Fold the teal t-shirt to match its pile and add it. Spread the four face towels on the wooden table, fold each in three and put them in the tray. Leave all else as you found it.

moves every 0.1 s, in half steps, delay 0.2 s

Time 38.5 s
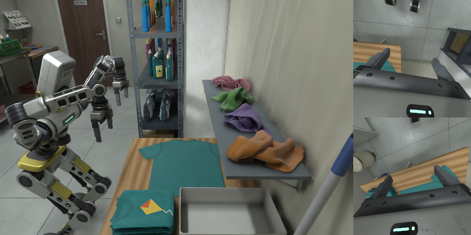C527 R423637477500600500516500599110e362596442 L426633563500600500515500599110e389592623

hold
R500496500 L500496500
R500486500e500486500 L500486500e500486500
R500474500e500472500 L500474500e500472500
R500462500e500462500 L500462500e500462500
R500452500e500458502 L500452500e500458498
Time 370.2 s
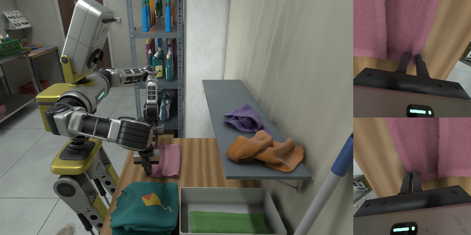C527 R471683465501599514600500498005e474590396 L472683519499599489400500502021e463601591

L504504501500500500496
L506502501
L506504501500500500493
L506504499500500500493
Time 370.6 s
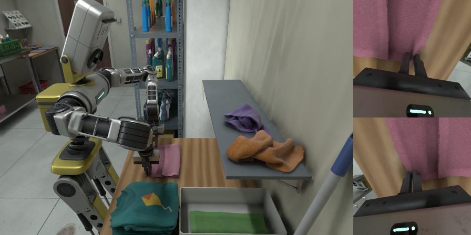C527 R471683465501599514600500498005e474590396 L472683519500599489400500502013e463601591

L506502499
hold
hold
hold
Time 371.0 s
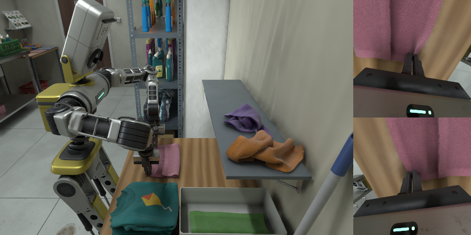C527 R471683465501599514600500498005e474590396 L473683519500599489400500502005e463601591

R504494499500500502500 L504492501500500502500
R506484499499500506500 L506482501501500504500
R508478499499500508500e498478498 L508478501501500506500
R508478499499500508500e498478498 L508480499501500508500
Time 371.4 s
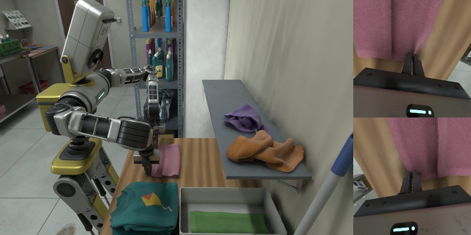C527 R471683465500599514600500498005e474590396 L474683519499599489400499502005e463600591

R512478500499500508500e498482500 L512480500501500508500
R516480500499500508500 L514480500501500508500e507482495
R518480500501500510500 L516482500501500510500
R520482499501500510500 L518482500501500510500
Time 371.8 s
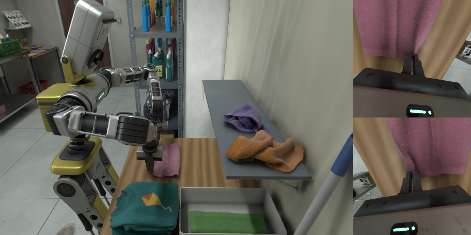C527 R473678464494599513600507498005e473586396 L476677519493599490400493502005e464598590

R523486497499500510500 L518484498501500510500
R524486499498500512500 L522486499500500512500
R526486499500500512500 L524488499500500512500
R528488500500500512500 L524488499502500512500
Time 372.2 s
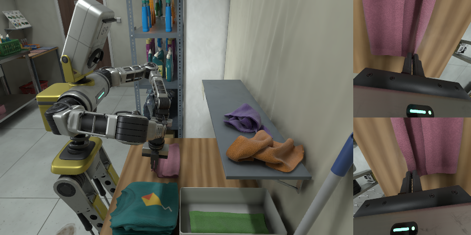C527 R478674464486598513599514498005e473584395 L480674519485598490401485502005e465595589

R529492498498500512500 L524490499502500512500
R531494498498498512500 L526494499500500512500
R530496500500500512500 L526496501500500512500
R528498500500500512500 L526498499500500512500
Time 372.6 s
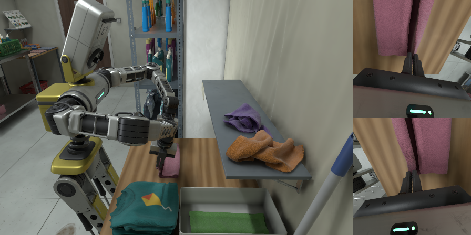C527 R484671464477596512597524498005e473586396 L485671519476597492403476502005e468595585

R529500498498500512500 L526502499502502512500
R529504498498500512500 L524504501502502512500
R528506500498500512500 L524506501500500512500
R526506499498500512500 L522506499501500510500
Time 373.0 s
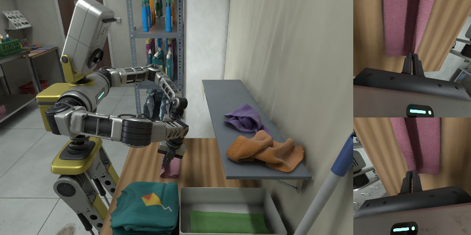C527 R490671464469594512595532498005e475589399 L490671519468594492405468502005e471596581

R524508499499500510500 L520508499501500510500
R522512499499500510500 L518510500501500510500
R520514499501500510500 L518514500501500510500
R516514498501500508500 L516516500501500508500
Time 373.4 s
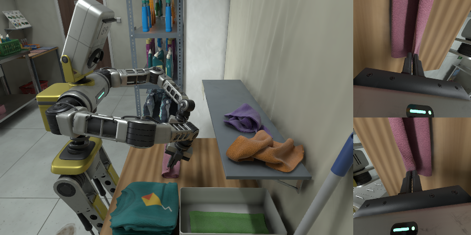C527 R495672463461591511592540498005e477593404 L495672519460591493408460502005e474598575

R512516500499500508500 L510518499501500508500
R510518499499500508500 L508516499501500508500
R508520499499500506500 L506518501501500506500
R504518499499500504500 L504518501501500504500
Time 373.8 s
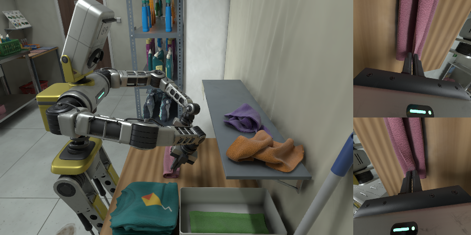C527 R499676463453588511588547498005e478598409 L499676519453588493412453502005e476602570

R500512500 L502512500
L500506500500500502500
R500502500
L500500500
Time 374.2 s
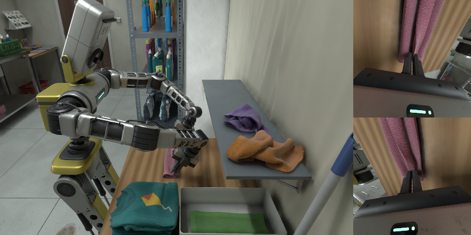C527 R500679463451587511587549498005e479601412 L500679519450587494413450502005e477604567

R500500500500500502511 L500498500500500500511
hold
L500500500
hold
